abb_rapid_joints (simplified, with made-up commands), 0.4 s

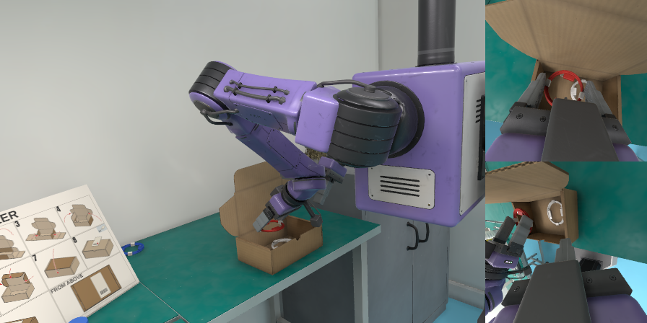R joints 49 70 113 125 -80 -64 66, 427 -152 130, 16 51 -85, 5 -86 -51, 0. L joints 107 9 46 118 15 80 -73, 477 22 110, 72 -2 -70, -4 -100 0, 78. Torso joints 765. Base. Camera -207 752 504, 71 -67 -21, -70 -71 -9
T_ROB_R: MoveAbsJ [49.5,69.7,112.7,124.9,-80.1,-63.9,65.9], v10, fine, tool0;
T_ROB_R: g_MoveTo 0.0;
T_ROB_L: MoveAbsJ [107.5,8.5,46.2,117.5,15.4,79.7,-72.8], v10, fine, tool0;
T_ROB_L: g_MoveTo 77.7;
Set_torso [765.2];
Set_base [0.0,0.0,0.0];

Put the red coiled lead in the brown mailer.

T_ROB_R: MoveAbsJ [49.5,69.6,112.7,124.9,-80.1,-63.9,65.9], v10, fine, tool0;
T_ROB_L: MoveAbsJ [105.4,2.6,49.1,111.9,18.5,80.5,-74.0], v150, fine, tool0;
T_ROB_L: g_MoveTo 59.7;
